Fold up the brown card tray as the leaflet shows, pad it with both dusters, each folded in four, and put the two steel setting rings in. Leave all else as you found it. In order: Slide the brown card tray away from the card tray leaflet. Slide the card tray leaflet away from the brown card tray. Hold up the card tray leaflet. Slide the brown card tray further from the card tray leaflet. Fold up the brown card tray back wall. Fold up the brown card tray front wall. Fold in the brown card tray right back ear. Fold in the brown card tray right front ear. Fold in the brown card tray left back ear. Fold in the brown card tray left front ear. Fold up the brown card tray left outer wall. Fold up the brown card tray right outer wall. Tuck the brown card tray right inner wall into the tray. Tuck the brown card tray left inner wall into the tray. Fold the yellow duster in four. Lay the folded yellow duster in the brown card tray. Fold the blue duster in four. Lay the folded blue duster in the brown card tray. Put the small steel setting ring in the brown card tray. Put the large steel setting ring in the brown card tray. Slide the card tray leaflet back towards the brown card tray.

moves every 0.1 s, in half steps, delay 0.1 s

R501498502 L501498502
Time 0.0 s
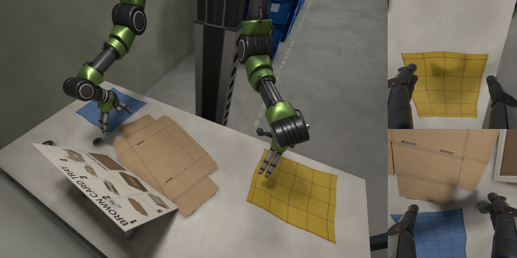C549 R410650388500600500444500417126t500425646i512574647m488574647e436563446 L571650336500600500556500583127t500575645i512426647m488426647e554577406

hold
hold
hold
hold
R499498504
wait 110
R497496497497508503500t500501500i500499500m500499500 L480498490494494500500
R494494494496516508500t500504501i500497501m500497501 L461498477485490500500
R490492488493524511500t500513504i500490503m500490503 L444496463479484500500
R488490489493528511500t500504500i500496500m500496500 L437496461477480501500
R490488488493530511500i500498499m500498499 L430494459478478503500
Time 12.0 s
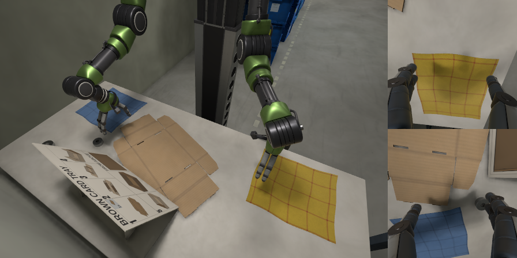C549 R408648386495600497434495425116t500434648i512567649m488567649e436564448 L563650330501600490550508587127t500575645i512426647m488426647e552577405

R490486488493534511500t500499497i500500498m500500498 L423492461478476505500
R489484487493536511500t500501499i500498499m500498499 L417490463479474507500
R490482488493538511500t500503499i500497499m500497499 L412488467479472507500
R493480490493540511500t500503500i500498500m500498500 L409488470480470509500
R495478491492540509500t500508501i500495501m500495501 L404486476482468510500
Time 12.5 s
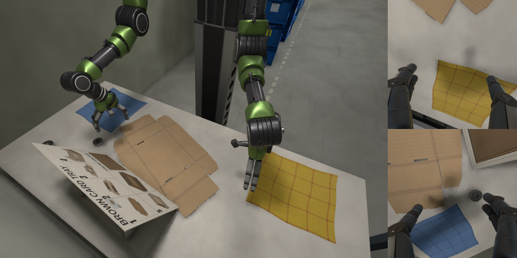C549 R406645382485599495417485446112t500435645i512564647m488564647e437567451 L545648321501597475531524592127t500575645i512426647m488426647e548576404

R497476490492542507500t500503500i500497500m500497500 L400486483485466513500
R498476492491544505500t500504501i500496501m500496501 L398484490487464512500
R500476494493544504500t500513501i500490501m500490501 L394484498490462514500
R503474495492544502500t500503499i500497499m500497499 L394482504494462514500
R505472496494544500500t500501499i500498499m500498499 L393482513497462516500
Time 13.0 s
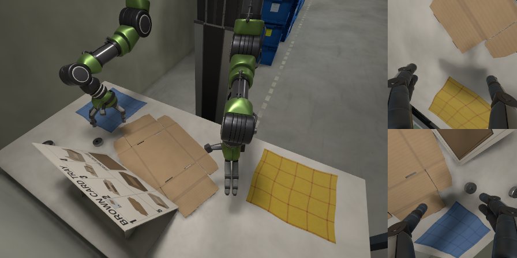C549 R406640380480598496405479476092t500446647i512555648m488555648e439569455 L523645318502594466502534594127t500575645i512426647m488426647e543576403

R508472498493546498500t500500499i500498499m500498499 L393482521500462515500
R510470497494546495500i500499500m500499500 L394482529504462513500
R513470500494544494500t500510501i500493501m500493501 L396480535509464514500
R515470501495542491500t500501500i500499500m500499500 L399480545511464513500
R517470501495542491500t500507500i500493500m500493500 L403482552514464512500
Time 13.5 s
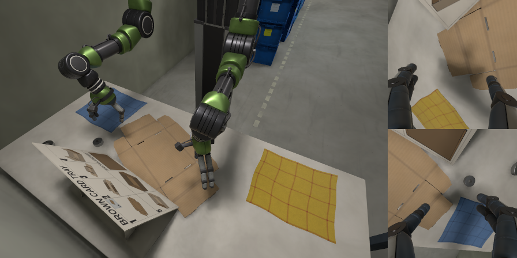C549 R407635379482598498402482507086t500450646i512552647m488552647e441571458 L502642322502595469475531592127t500575645i512426647m488426647e539575403

R519470500497540490500t500501499i500499499m500499499 L405482557516466512500
R521470502496538489500t500503500i500496500m500496500 L410480562520468510500
R521470502496536489500t500501500i500499500m500499500 L416480564519470509500
R523470501496534487500t500508500i500494500m500494500 L421480567521472508500
R523472501496532487500t500503500i500497500m500497500 L425480568523476505500
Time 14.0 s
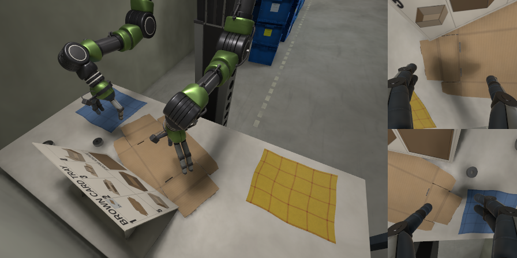C549 R412628379490600500408491539076t500454646i512548647m488548647e443573462 L479638336501599483449515585127t500575645i512426647m488426647e533575404

R521472502498530486500t500504500i500495500m500495500 L431478568523478505500
R521472502498526488500i500495500m500495500 L438478564522480504500
R520476502498522488500 L447480559520482504500
R515484501499514492500t500507499i500495500m500495500 L466486540515488501500
R507492502499508496500t500501500i500498500m500498500 L486494521
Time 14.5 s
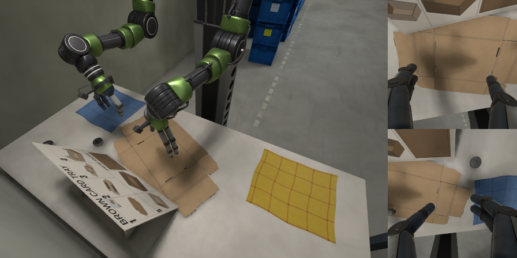C549 R417622379499600500417499555065t500459646i512541647m488541647e444574465 L466634349500600499437501577127t500575645i512426647m488426647e530574405

hold
L501500504
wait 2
L501498502
R503498503
L501496502
R503498503
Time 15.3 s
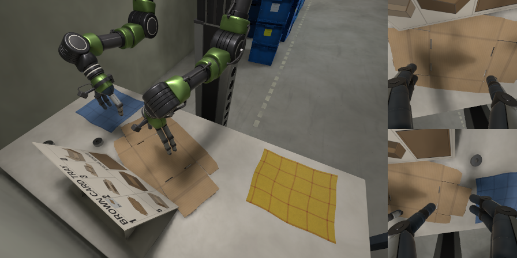C549 R417622379500600500417500556064t500459646i512540647m488540647e444575465 L466633350500600500436500577127t500575645i512426647m488426647e530574405

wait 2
R501498502
L503500503
R501508502e497508497 L503508503e499510498
R501522502e497524497 L501524502e499524498
R501542502e497540497 L501542502e497540497
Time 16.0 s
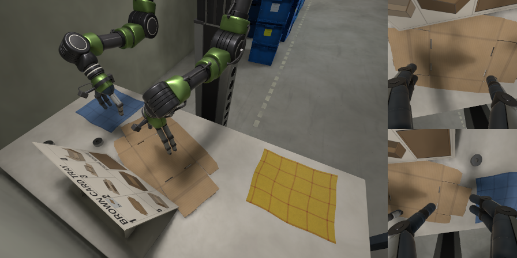C549 R417623379500600500417500556064t500459646i512540647m488540647e444576465 L466634350500600500436500577127t500575645i512426647m488426647e530576405

R501556502e497548497 L501556502e497548497
R501562502e499550498 L501560502e499550498
R501556502e499550498 L501556502e499550498
R501552502e499550496 L501552502e499550498
R501550502e497550497 L501550502e499550498
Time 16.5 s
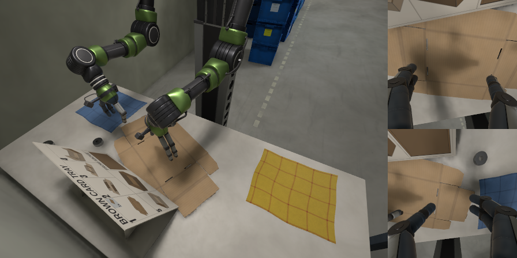C549 R417635379500600500417500556064t500459646i512540647m488540647e444587466 L466646350500600500436500577127t500575645i512426647m488426647e530587405

R503550501e497550497 L501550502e499550496
R503548501e499550496 L501548502e499550496
R503542501e497550497 L503542501e499550498
R501530502e497544497 L503530501e499546498
hold
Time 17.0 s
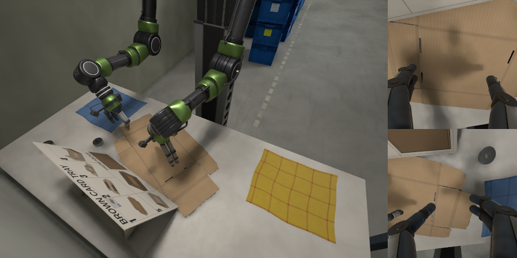C549 R417645379500600500417500556064t500459646i512540647m488540647e444596465 L466656350500600500436500577127t500575645i512426647m488426647e530596405

hold
hold
L501500502
hold
hold
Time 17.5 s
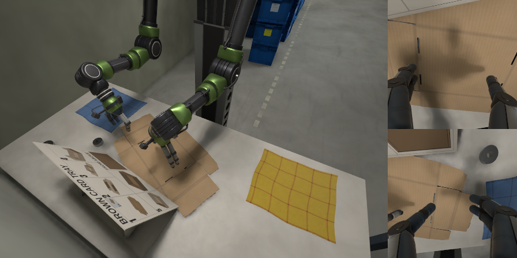C549 R417647379500600500417500556064t500459646i512540647m488540647e444600465 L466658350500600500436500577127t500575645i512426647m488426647e530599405

hold
hold
hold
hold
hold
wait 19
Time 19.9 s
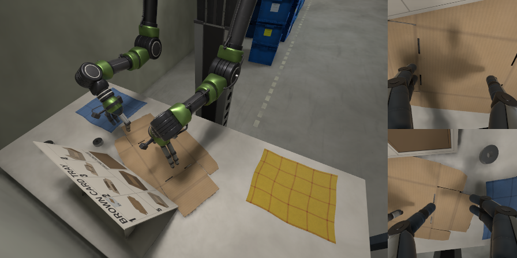C549 R417647379500600500417500556064t500459646i512540647m488540647e444600465 L466658350500600500436500577127t500575645i512426647m488426647e530599405

R504500501500502500500t500497500i500503500m500503500 L503498476494494506500
R510500499500506500500t500496500i500504500m500504500 L506500452488488510500
R516502497500508500500t500495500i500505500m500505500 L509500434486484515500
R520502496500508500500i500504500m500504500 L510500432486482515500
R523504495500508500500t500495500i500505500m500505500 L507498437484482516500
R525504494500508500500i500504500m500504500 L506498439483482514500
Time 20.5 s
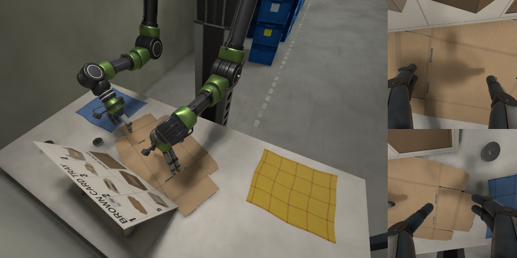C549 R420647379500600500420500560074t500454646i512545647m488545647e445600466 L467658339493599492429500570127t500575645i512426647m488426647e532599403

R527504493500510500500t500495500i500505500m500505500 L503500444483484514500
R529504491500510500500t500496500i500504500m500504500 L503500449484484516500
R536508489500510500500t500495500i500505500m500506500 L500500454484482516500
R541510485498510501500t500495500i500505500 L497502459484482516500
R553514483498510501500t500494500i500506500m500506500 L492502463484482516500
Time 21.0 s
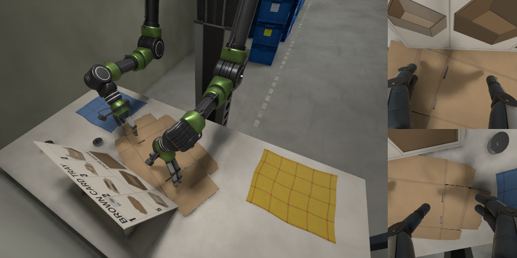C549 R426649376500600500425500566088t500447646i512552647m488552647e448601467 L467659327484596479420500560127t500575645i512426647m488426647e534599403

R561518481500512500500i500505500 L490502468485484513500
R569524478500512500500t500494500i500506500m500506500 L487502471488488510500
R572528475499512498500i500505500m500505500 L483506474
R574530475497510499500t500494500i500506500m500506500 L481510474
R572530475497510499500t500495499i500505499m500505499 L482514476
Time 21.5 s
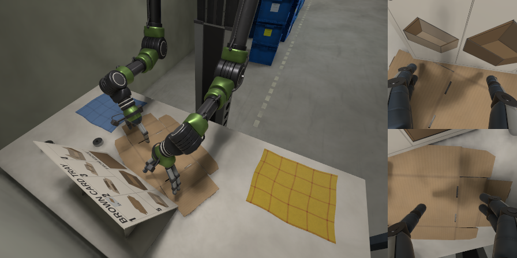C549 R440654371500600500431500572104t500439646i512560647m488560647e452601467 L464660319479593469415498553127t500575645i512426647m488426647e533598401

R566530477498512501500t500494499i500506499m500506499 L483516478
R559530481500512500500t500495500i500505500m500505500 L486516481
R546528486500512500500t500494500i500506500m500506500 L489514487
R532526490500510500500t500497500i500503500m500503500 L493510492
R520524496t500497500i500503500m500503500
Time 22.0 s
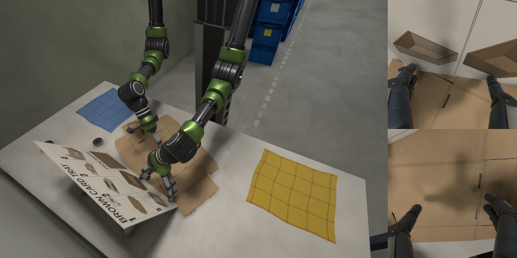C549 R453661367500600501437499578122t500430645i512569647m488569647e456601466 L461664314479593469415498553127t500575645i512426647m488426647e530596396

R510520499t500497500i500503500m500503500
R504520501t500498500i500502500m500502500
R503520501t500498500i500502500m500502500
R503520501i500501500
R503518501t500498500i500502500m500502500
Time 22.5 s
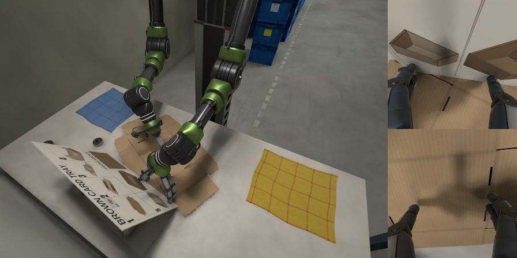C549 R455666366500600500439499579126t500426645i512573646m488573646e456601465 L461664314479593469415498553127t500576645i512426646m488426647e530596396

R503516501t500499500i500501500
R503516501
hold
Lt500499500
hold
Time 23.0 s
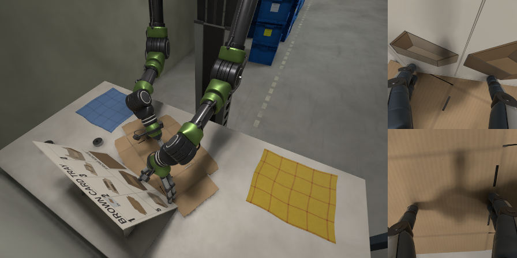C549 R456669366500600500438499579126t500425645i512574646m488575646e456601465 L461664314479593469415498553127t500575645i512426646m488426647e530595396

hold
R499502503
Lt500500501
R501506502
R501506502
R501506502
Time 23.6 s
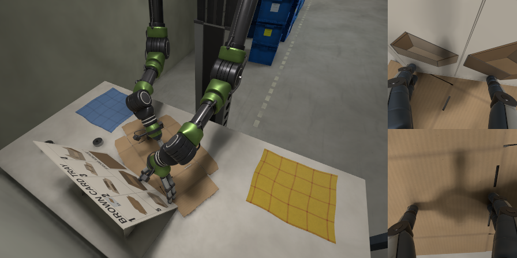C549 R455670366500600500438500579126t500425645i512574646m488575646e456601465 L461664314479593469415498553127t500575646i512426646m488426647e530595396

R501504502
R501504502501502502500
Lt500500499
Ri500499501
R499502503500500500500m500499501 Lt500500499
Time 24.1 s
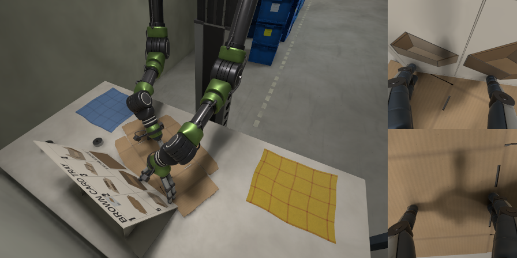C549 R456671366499600500439499579126t500425645i512575646m488575646e456601465 L461664314479593469415498553127t500575646i512426646m488426647e530595396

hold
Rt500501501
R501502502
hold
R501504502503500501500m500499500
R501504502503498501500
R501504504503496501500i500498500
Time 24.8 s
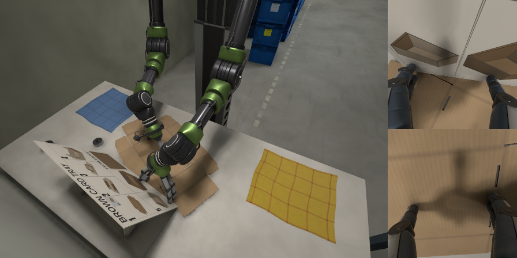C549 R455671366499600500439499579126t500425646i512574647m488574647e456601464 L461664314479593469415498553127t500575645i512426646m488426647e530595395

R502504506
R505504509503494501500
R508504512503494501500t500501500
R511504515503492501500
R512504517
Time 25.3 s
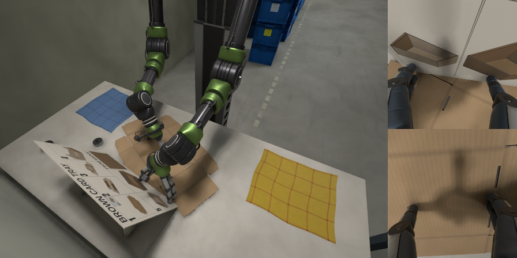C549 R456671367499600501436499577126t500424645i512573647m488574647e456601465 L461664314479593469415498553127t500575645i512426646m488426647e530595396

R512504517502494499500i500501500
R515504520502494499500t500502501m500501500
R515504522502492499500
R516504524501492502500
R515502522t500503501
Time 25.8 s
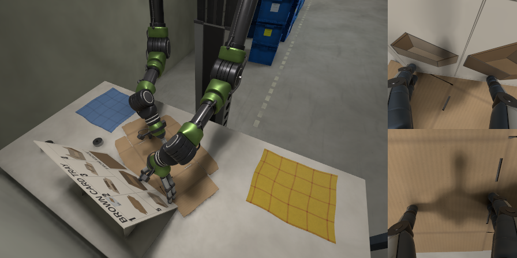C549 R458671369499600501433499574126t500424645i512574646m488575647e457602467 L461664314479593469415498553127t500575645i512426646m488426647e530595396

R512502519503496501500
R508502512
Rm500499500
hold
hold
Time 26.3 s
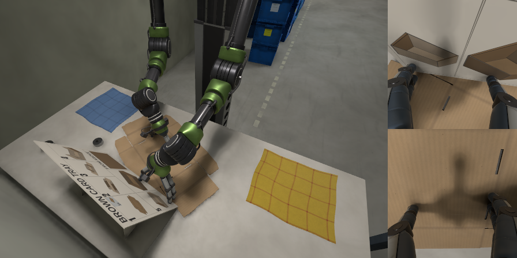C549 R460671372499600501431499573126t500425645i512574647m488574647e457602470 L461664314479593469415498553127t500575645i512426646m488426647e530595396

R501506504
R501508504
hold
R502508506
R502508506501498502500
hold
R502508508503496501500
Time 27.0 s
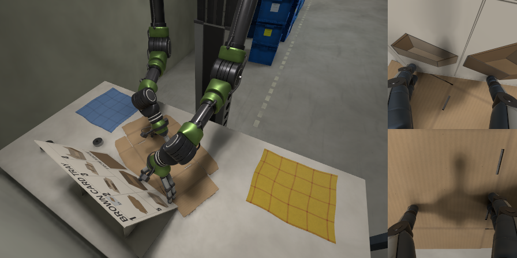C549 R460671372499600500431499573126t500425645i512574646m488574647e457602470 L461664314479593469415498553127t500575645i512426646m488426647e530595395

R505508509
R506510511
R509510514503496501500t500502501 Lt500500501
R509510516
R510510518502496499500i500498501
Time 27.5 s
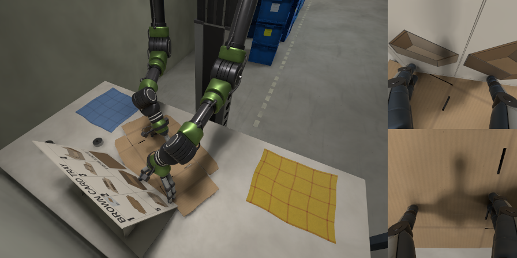C549 R461671372499600500430499572126t500425645i512575646m488574646e458603471 L461664314479593469415498553127t500575645i512425646m488426647e530595396

R510510518504496499500t500502502
R510510518m500499500 Li500501501
R509510516t500503502
R507510515503498501500
Rt500504501i500498501 Li500502500
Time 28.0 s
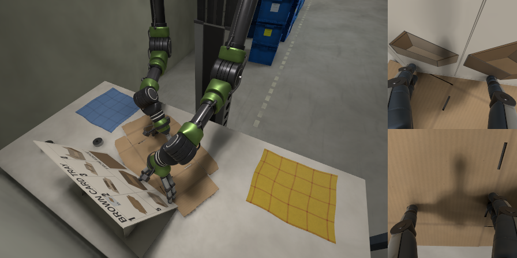C549 R462671374499600500429499571126t500423646i512575646m488574646e458603472 L461664314479593469415498553127t500575646i512425647m488426647e530595396

hold
Rt500505501
Ri500497501m500499501
Rt500505502 L497498499t500500499
Rt500505502m500499501
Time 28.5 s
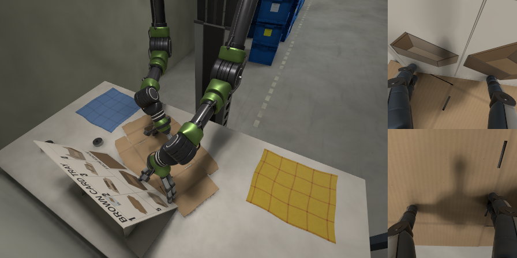C549 R463671374498600500429499570126t500424645i512574647m488574646e458603472 L461664314479593469415498553127t500575646i512427647m488426647e530595395

L497498497
L496500495t500499500i500500501
Rt500506503 L493500492
L493500490
L493500490
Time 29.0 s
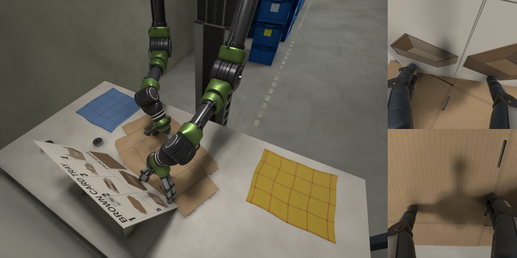C549 R463671374498600500429499570126t500424645i512574647m488574647e458603472 L460664314479593469415498553127t500575645i512426647m488426647e529595395

L493498490i500500499
Ri500499500 L493498490t500499501
L493498490
hold
Ri500500501
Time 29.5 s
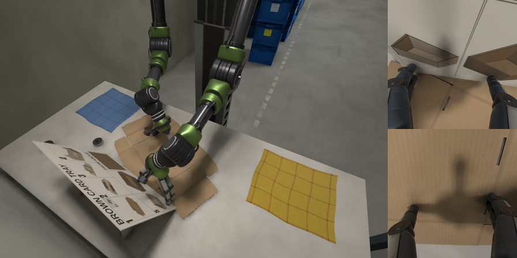C549 R463671374499600500429499570126t500425646i512573647m488574647e458603472 L459664312479593470416498554127t500576645i512426646m488426647e528594393

hold
Rm500500499 Lt500498501
Ri500501500
Rt500505501 L499500496i500500501
Ri500501499 L503500503
L510498512i500501501
